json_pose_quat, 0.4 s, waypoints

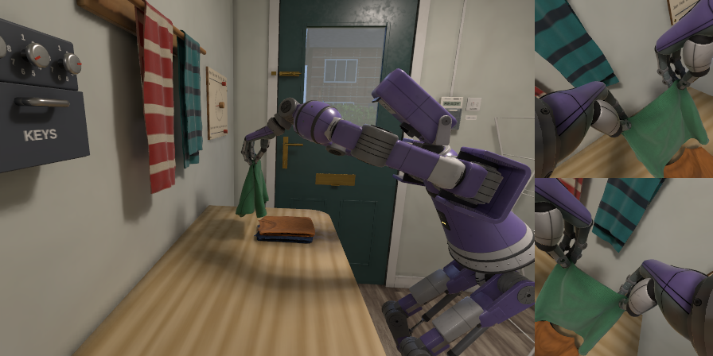R 716 -136 293, 17 7 -98, 98 12 18, 0, tips 13 43 122, 22 57 125, 4 59 125, -12 52 122. L 715 -5 294, 15 -13 -98, -98 14 -17, 0, tips 17 -42 123, 16 -58 126, 4 -55 124, -13 -50 122. Base. Camera 610 982 449, 6 -98 -21, -100 -6 2
{"right": {"position": [0.716, -0.136, 0.293], "rotation": [0.039, 0.660, 0.746, 0.084], "gripper": 0.000, "thumb": [0.013, 0.043, 0.122], "index": [0.022, 0.057, 0.125], "middle": [0.004, 0.059, 0.125], "ring": [-0.012, 0.052, 0.122]}, "left": {"position": [0.715, -0.005, 0.294], "rotation": [0.014, -0.647, 0.756, -0.100], "gripper": 0.000, "thumb": [0.017, -0.042, 0.123], "index": [0.016, -0.058, 0.126], "middle": [0.004, -0.055, 0.124], "ring": [-0.013, -0.050, 0.122]}, "base": [0.000, 0.000, 0.000]}

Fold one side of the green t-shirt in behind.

{"right": {"position": [0.735, -0.133, 0.288], "rotation": [0.040, 0.663, 0.743, 0.084], "thumb": [0.019, 0.065, 0.111], "index": [0.020, 0.041, 0.118], "middle": [0.004, 0.050, 0.121], "ring": [-0.012, 0.053, 0.122]}, "left": {"position": [0.735, -0.003, 0.287], "rotation": [0.016, -0.647, 0.755, -0.100], "thumb": [0.019, -0.067, 0.111], "index": [0.020, -0.038, 0.118], "middle": [0.005, -0.048, 0.121]}}
